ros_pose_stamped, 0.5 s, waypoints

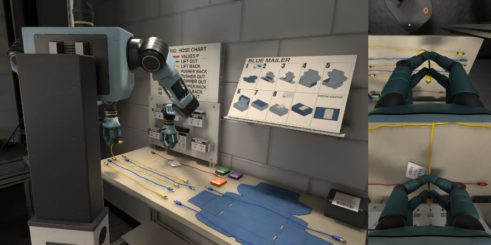R 518 -218 106, 0 0 -100, 57 82 0, 0, tips 19 -6 129, 19 4 129, -19 6 129, -19 -8 130. L 328 40 175, 0 0 -100, 57 82 0, 0, tips 19 5 131, 19 -5 132, -19 -9 130, -19 4 128. Base. Camera -730 -427 520, 97 10 -21, 10 -99 2
right_pose: {position: {x: 0.5178, y: -0.2177, z: 0.1058}, orientation: {x: 0.298, y: 0.955, z: 0.001, w: 0.002}}
right_gripper: {position: 0.0000}
right_thumb: {thumb_x: 0.0186, thumb_y: -0.0064, thumb_z: 0.1290}
right_index: {index_x: 0.0186, index_y: 0.0042, index_z: 0.1285}
right_middle: {middle_x: -0.0186, middle_y: 0.0062, middle_z: 0.1294}
right_ring: {ring_x: -0.0186, ring_y: -0.0080, ring_z: 0.1300}
left_pose: {position: {x: 0.3277, y: 0.0397, z: 0.1754}, orientation: {x: 0.297, y: 0.955, z: 0.002, w: 0.001}}
left_gripper: {position: 0.0000}
left_thumb: {thumb_x: 0.0185, thumb_y: 0.0047, thumb_z: 0.1313}
left_index: {index_x: 0.0186, index_y: -0.0052, index_z: 0.1323}
left_middle: {middle_x: -0.0186, middle_y: -0.0090, middle_z: 0.1304}
left_ring: {ring_x: -0.0186, ring_y: 0.0035, ring_z: 0.1278}
base: {forward: 0.0000, left: 0.0000, turn_left: 0.000}

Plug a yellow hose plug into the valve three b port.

right_pose: {position: {x: 0.5191, y: -0.2166, z: 0.1059}, orientation: {x: 0.298, y: 0.955, z: 0.000, w: 0.001}}
right_thumb: {thumb_x: 0.0186, thumb_y: 0.0047, thumb_z: 0.1237}
right_index: {index_x: 0.0186, index_y: -0.0121, index_z: 0.1191}
right_middle: {middle_x: -0.0186, middle_y: -0.0122, middle_z: 0.1192}
right_ring: {ring_x: -0.0186, ring_y: 0.0124, ring_z: 0.1185}
left_pose: {position: {x: 0.3284, y: 0.0404, z: 0.1761}, orientation: {x: 0.294, y: 0.956, z: 0.002, w: 0.001}}
left_gripper: {position: 0.0002}
left_thumb: {thumb_x: 0.0185, thumb_y: -0.0124, thumb_z: 0.1220}
left_index: {index_x: 0.0186, index_y: 0.0212, index_z: 0.1158}
left_middle: {middle_x: -0.0186, middle_y: 0.0108, middle_z: 0.1192}
left_ring: {ring_x: -0.0186, ring_y: -0.0125, ring_z: 0.1190}
base: {forward: 0.0000, left: -0.0001, turn_left: 0.000}
